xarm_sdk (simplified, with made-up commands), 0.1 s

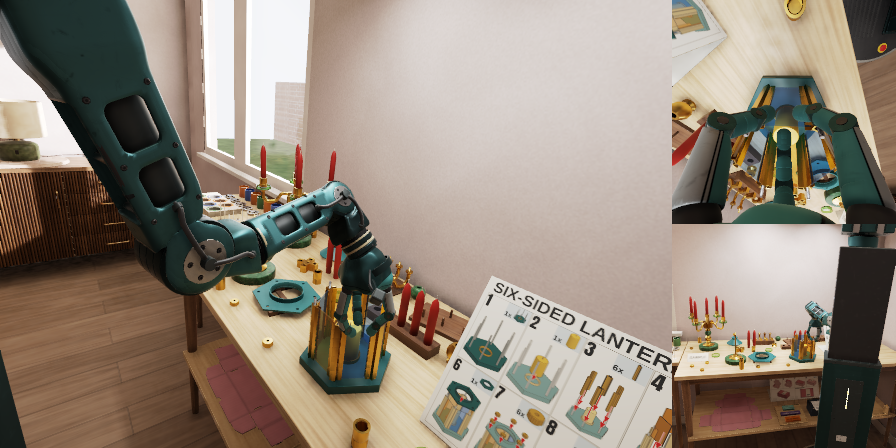R 453 185 150, 5 2 -100, -81 58 -3, 25, tips 0 -20 152, 18 10 153, -18 11 152. Base. Camera 241 -347 544, 25 91 -33, 97 -23 9
arm.set_servo_cartesian([452.9, 185.0, 149.6, -178.2, 2.4, -125.4])
arm.set_gripper_position(142)
arm.move_thumb(0.0, -20.4, 152.5)
arm.move_index(17.7, 10.2, 152.9)
arm.move_middle(-18.2, 10.5, 152.5)
base.move(0.0, 0.0, 0.0)

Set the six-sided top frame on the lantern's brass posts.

arm.set_servo_cartesian([452.8, 184.9, 177.6, -178.2, 2.3, -125.4])
arm.move_thumb(0.0, -20.5, 152.4)
arm.move_index(17.6, 10.3, 152.9)
arm.move_middle(-18.8, 11.0, 152.4)
